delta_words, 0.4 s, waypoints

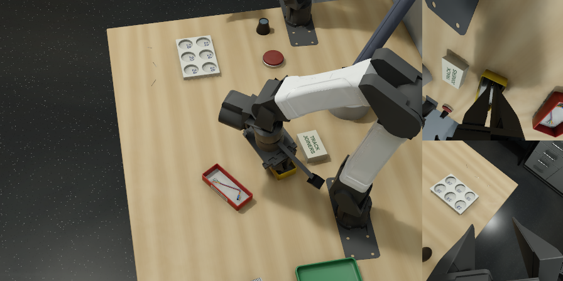R -41 1103 1384, -55 74 -39, -80 -31 52, 75. L 144 1205 881, 10 93 36, -82 28 -49, 7. Camera 1223, -1 78 62, 100 1 0

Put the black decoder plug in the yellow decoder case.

R right 0 L right 1 up 1 away 1 tipaway 0 open 15
